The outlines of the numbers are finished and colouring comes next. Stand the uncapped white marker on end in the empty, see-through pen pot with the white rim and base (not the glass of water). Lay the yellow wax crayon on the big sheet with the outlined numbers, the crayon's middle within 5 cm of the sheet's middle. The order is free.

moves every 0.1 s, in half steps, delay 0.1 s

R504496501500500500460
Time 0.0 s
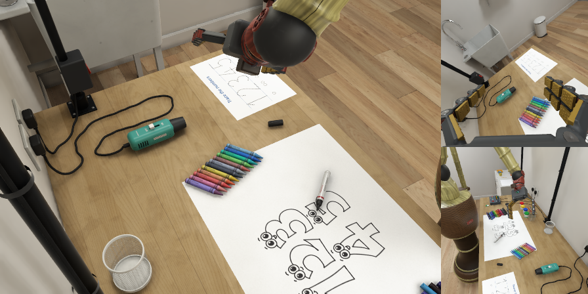C548 R502620420475562575593538500132e587497377

R500512500500492498460
R497536495499482494460
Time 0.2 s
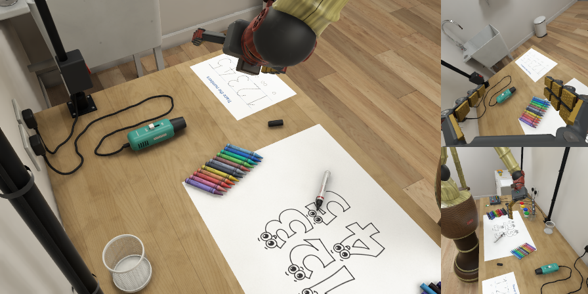C548 R502620420475562575593538500132e587497377

R494572492501466488500
R489598487502452482460
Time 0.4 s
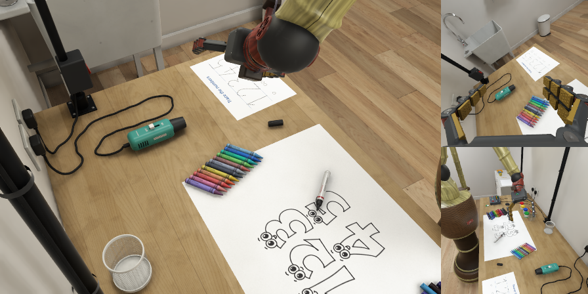C548 R501625420471562573593535507125e586498377

R489618485503444480460
R486620482503440480460
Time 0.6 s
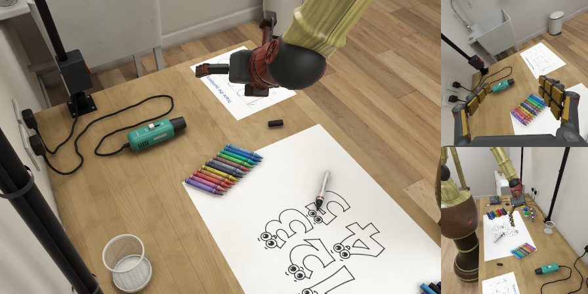C548 R500636418463564568593528524109e583502378

R488622483505440481460
R488622483507438481460
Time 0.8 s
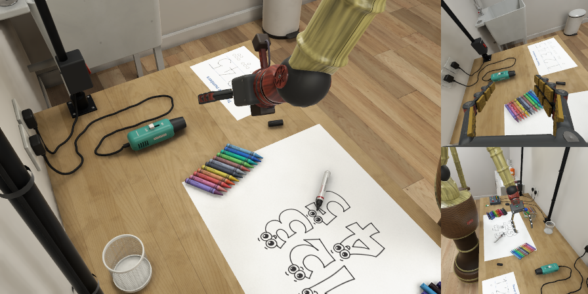C548 R498649416455566560588521543090e579509379

R490624483507438481460
R490622483508438483460
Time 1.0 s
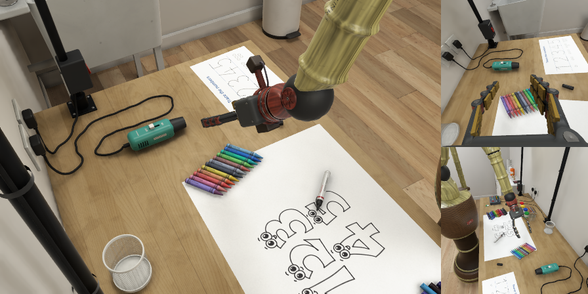C548 R496662415448567552578513561072e575516381

R489618485508440485460
R491612486510444486468
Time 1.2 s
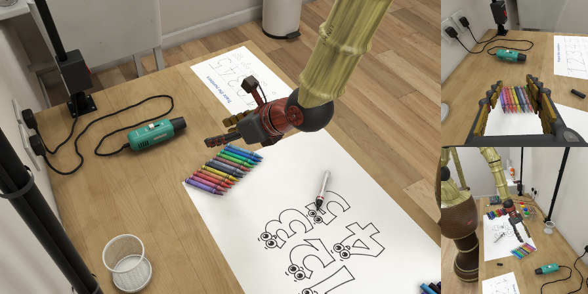C548 R495674413442569543564507576054e572525384

R494588490507458489500
R499560494503478495500
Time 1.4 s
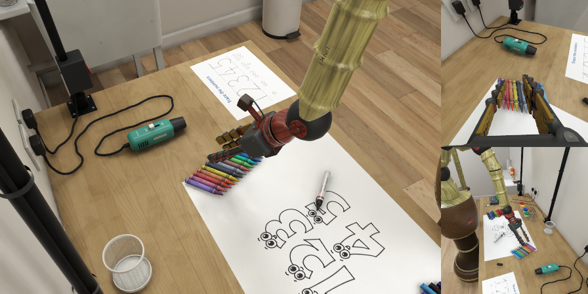C548 R494686411439571534550501587035e569534387

R500528498500492500500
R502510499
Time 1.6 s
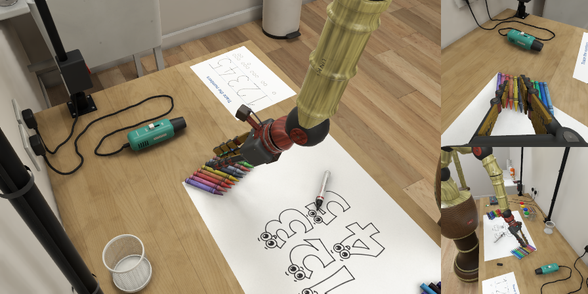C548 R494691411438572532545499589026e567540389

hold
hold
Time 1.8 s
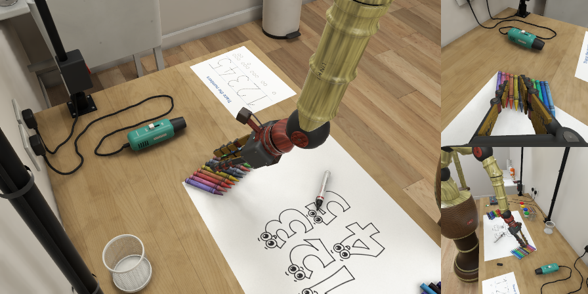C548 R494692411437572531544500590026e567542389

hold
hold
hold
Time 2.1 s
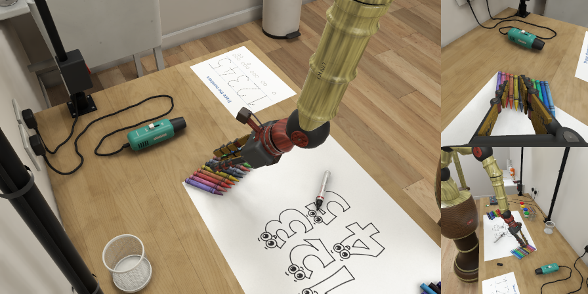C548 R493692411437572531544500590026e567542389

R504494501
hold
hold
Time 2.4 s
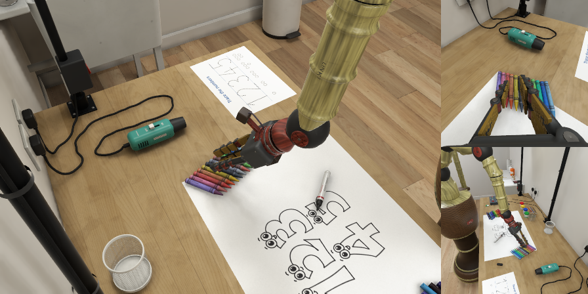C548 R494692411437572531544500590026e567542389

hold
hold
R498498500
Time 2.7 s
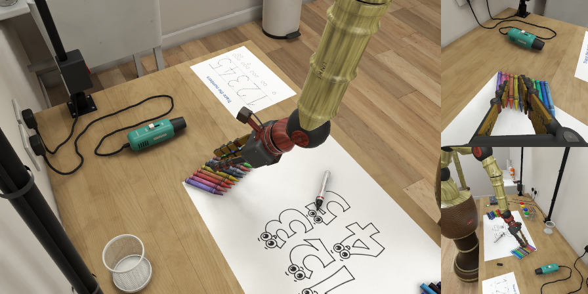C548 R494692411437572531544500590026e567541389

R497502497
R496504493
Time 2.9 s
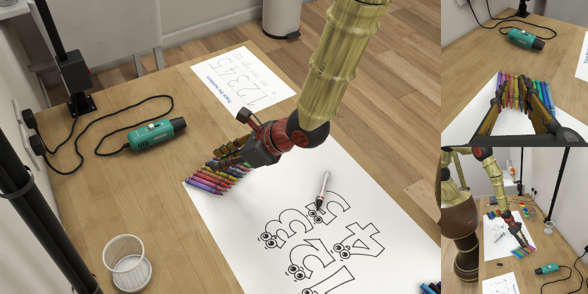C548 R493692411437572531544500590026e567541389

R498504493500502500500
R495502495
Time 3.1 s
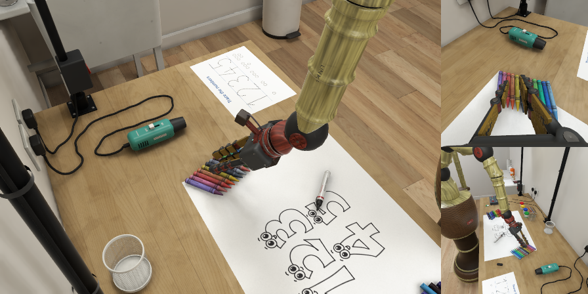C548 R493693410438572531544500590026e566542388

R495504495
R495506495
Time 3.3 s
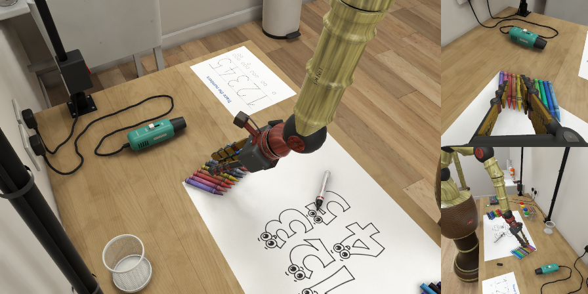C548 R492693409438572532545500589026e566543387

R497506495500502500500
R497504495
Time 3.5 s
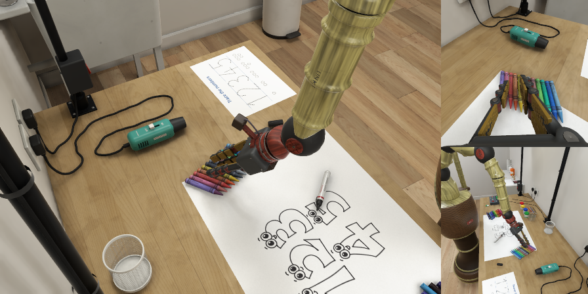C548 R491694409438572532545500589026e565544387

R499504498
R500506500
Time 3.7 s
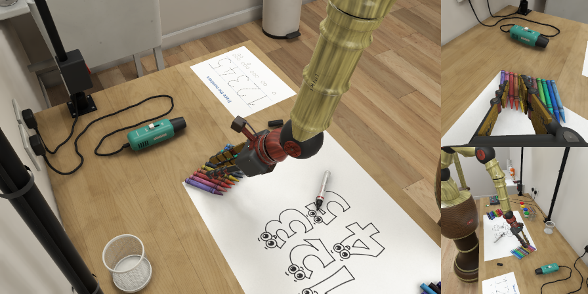C548 R491695408438572532546500589026e565545386

R502508500
R502510500
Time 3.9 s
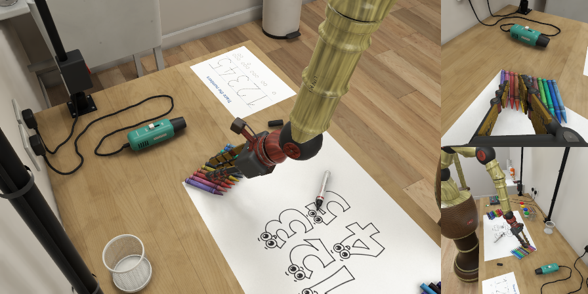C548 R491696408438572532546500589026e564546386

R504510501
R504508501
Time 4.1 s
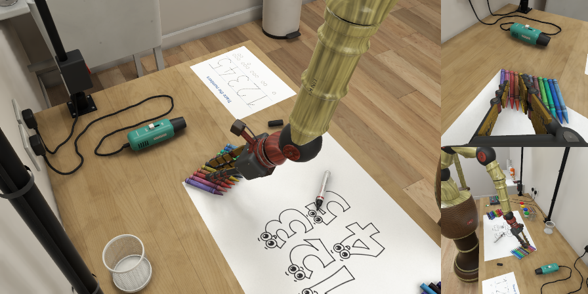C548 R491697408438572532546500589026e564547386

R502496500
hold
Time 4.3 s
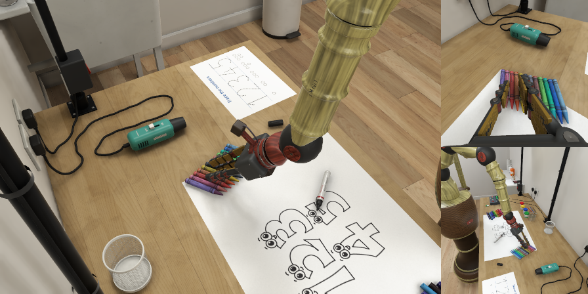C548 R491697408438571533546499589026e564548386

hold
hold
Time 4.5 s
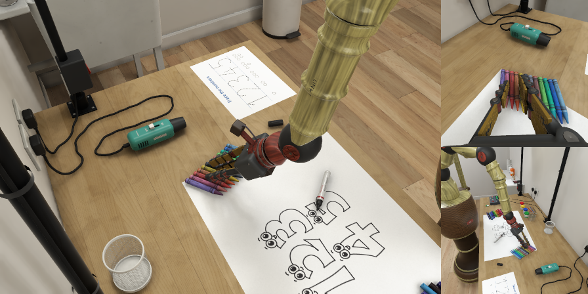C548 R490697408438572532546499589026e564547386

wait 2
R504500501
R506502501
R515502495
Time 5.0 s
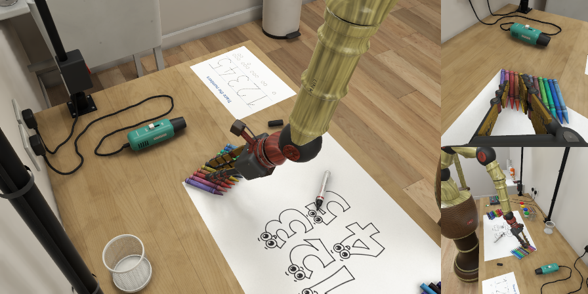C548 R490697408438572532546500589026e564547386

R528502488
R542502481498500500500
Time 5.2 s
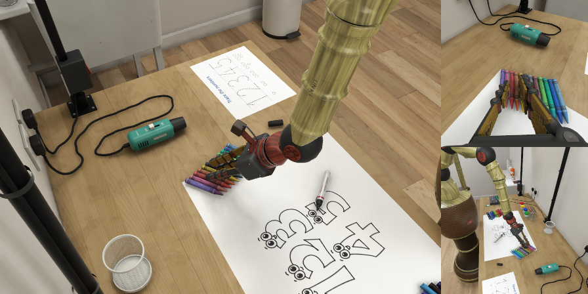C548 R491697408438571532546499589026e564547386

R551502475
R556502474
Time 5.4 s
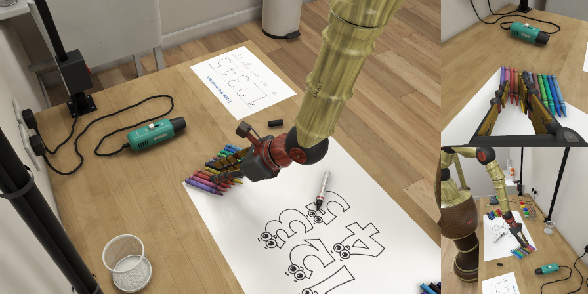C548 R494697406438571532546500589026e565547384

R551502475
R539502483
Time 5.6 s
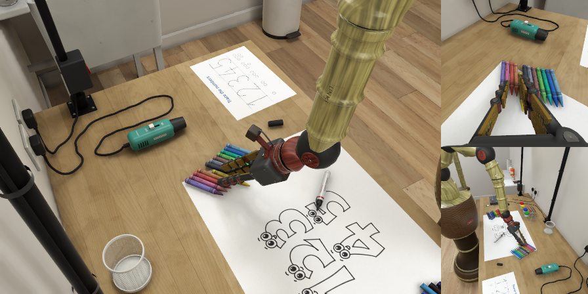C548 R499697403437571532546500589026e566546382

R529500489
R519494496499502494500
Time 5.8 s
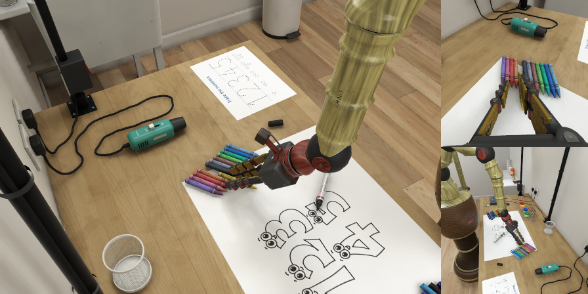C548 R503697401437571532546500589026e567546381

R514488501503502486500
R513488507506504475500
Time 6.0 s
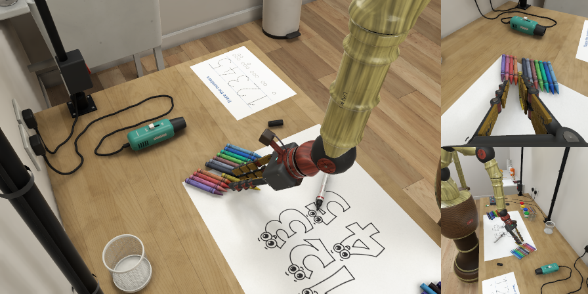C548 R505697401438572533546499589026e568545380

R518492510508504465500
R520496509507504463500
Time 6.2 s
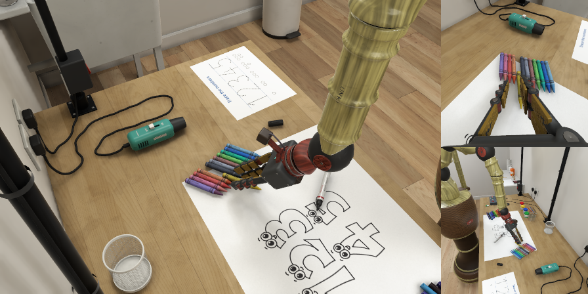C548 R506696401444575535547493588026e567542379

R520498509503502464500
R513498505499502477500
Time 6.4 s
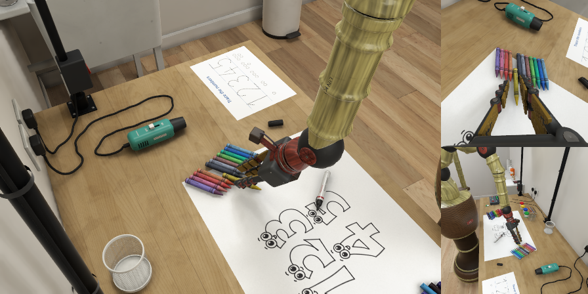C548 R508696402455581538546485587026e565538379

hold
R506498501500500498500
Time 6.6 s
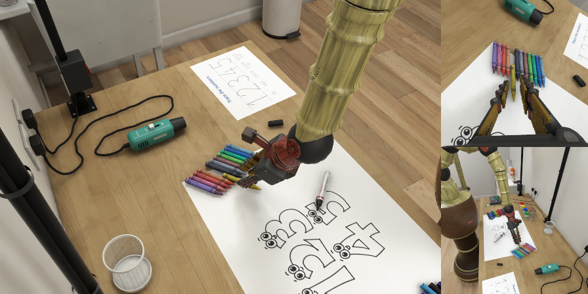C548 R509696403463585538545481587026e563536379

hold
hold
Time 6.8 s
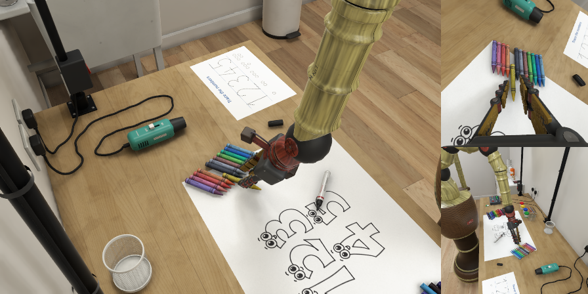C548 R509696403463585538545480587026e563536379

R502500500500500500495
R502504500
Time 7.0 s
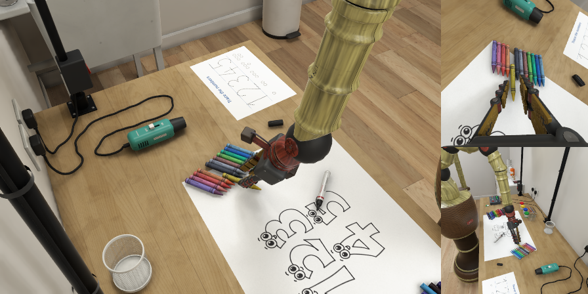C548 R509696403463585538545480587026e563536379

R504506499
R504508499
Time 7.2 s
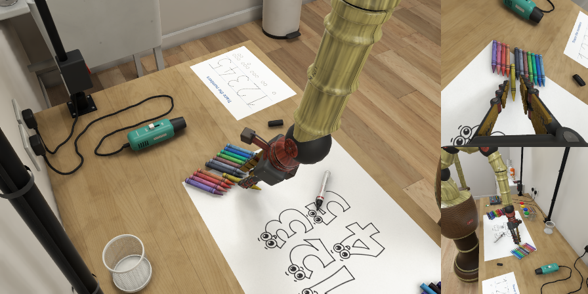C548 R509697402464585538545480587026e563537379

R504508499
R504508501
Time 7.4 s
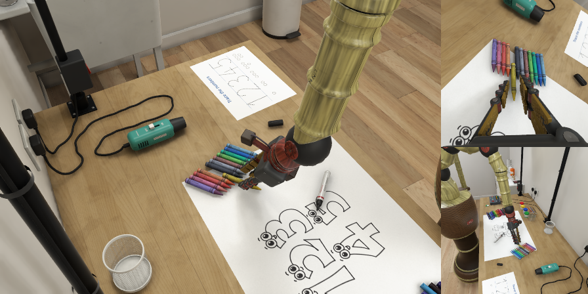C548 R510698402464585538545480587025e562538378

R504508501
R504510501
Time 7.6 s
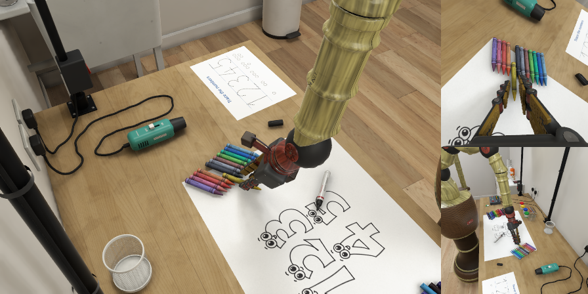C548 R510699402464585538545480587021e562539378

R504510501
R502510500
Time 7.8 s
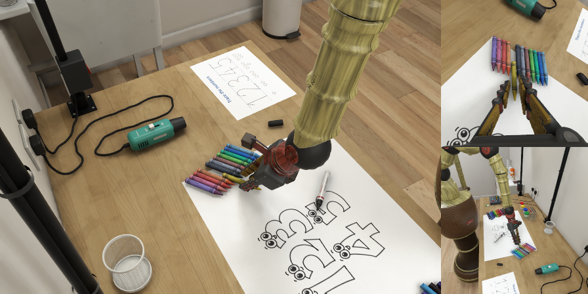C548 R510700402464585538545480587021e562540378

R502508500
R502496500
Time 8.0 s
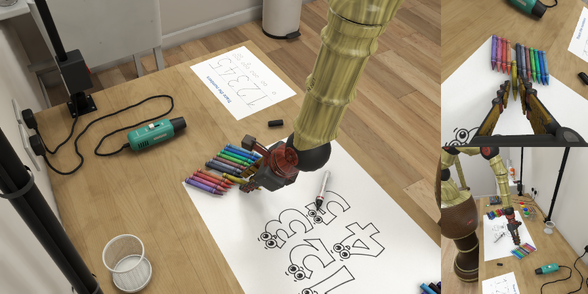C548 R510701402464585538545480587021e561541378

hold
hold
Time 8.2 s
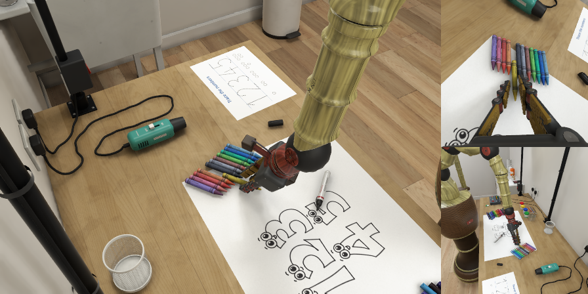C548 R510701402464585538545480587021e561541378

R503498503
hold
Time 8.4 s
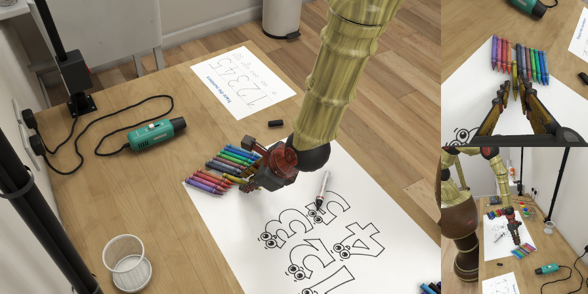C548 R510701402464585538545480587021e561541378

hold
hold
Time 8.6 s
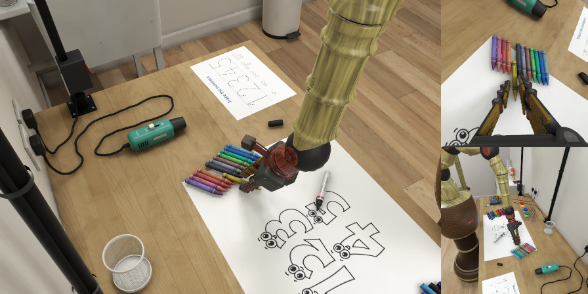C548 R510701402464585538545480587021e561541378

R502496500500500500487
hold
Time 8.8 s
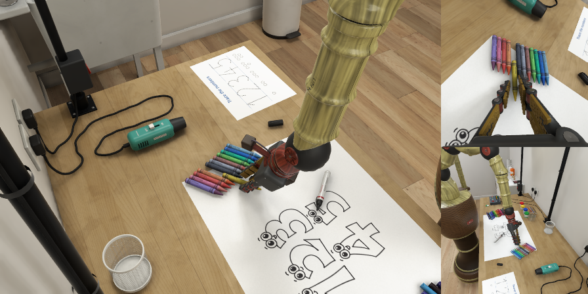C548 R510701402464585538545480587021e562541378

hold
hold
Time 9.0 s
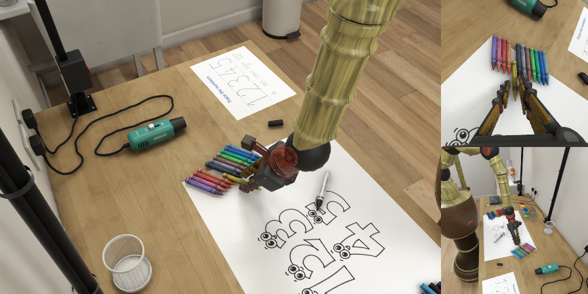C548 R510701402464585538545480587019e561541378

hold
hold
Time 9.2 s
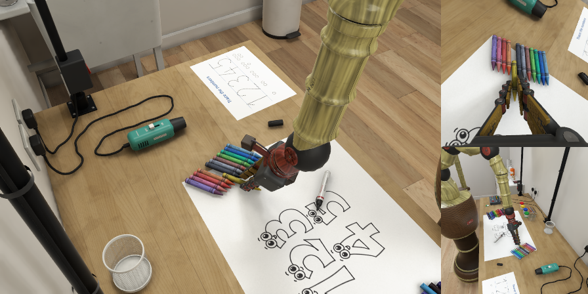C548 R510701402464585538545480587012e561541378

hold
R503492503500500500495
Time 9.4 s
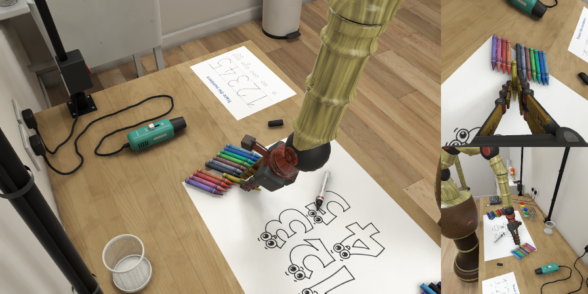C548 R510701402464585538545480587012e561541378

R503488503
R504476501
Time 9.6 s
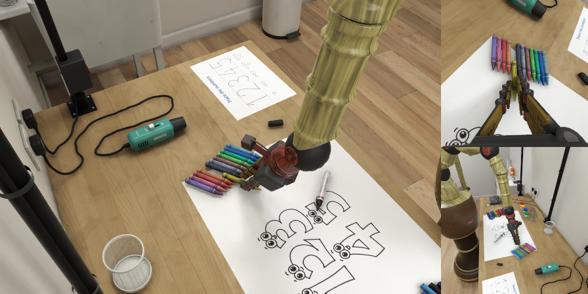C548 R510701402464585538545480587012e562541378

R502466500
R502458500
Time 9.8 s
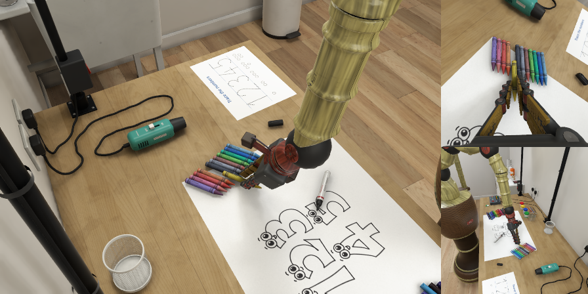C548 R510699402464585538545480587012e562539378

R501460502
R501472502
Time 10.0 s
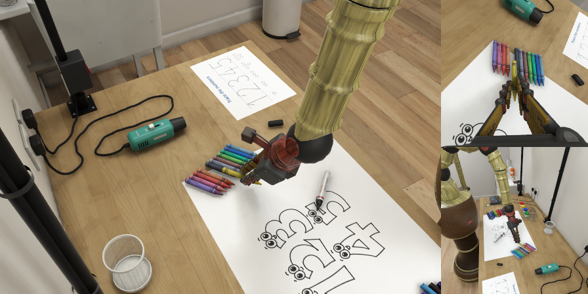C548 R510695402464585538545480587012e563536378

hold
R504496501
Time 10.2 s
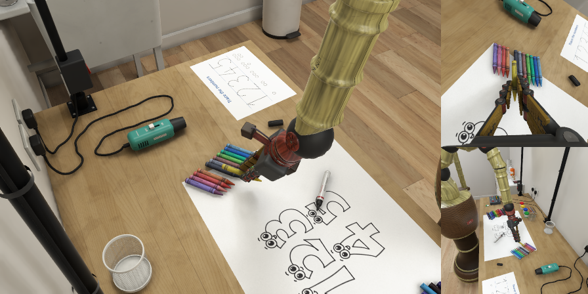C548 R510692402464585538545480587012e564533379

hold
hold
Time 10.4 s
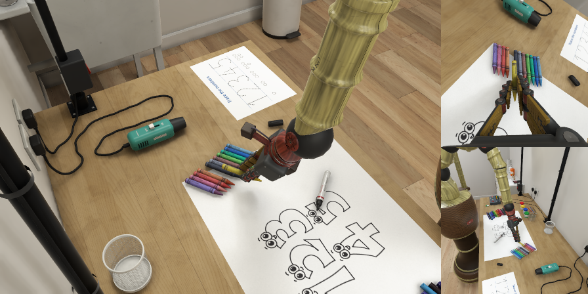C548 R510693402464585538545480587012e564533379

hold
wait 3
R516486492
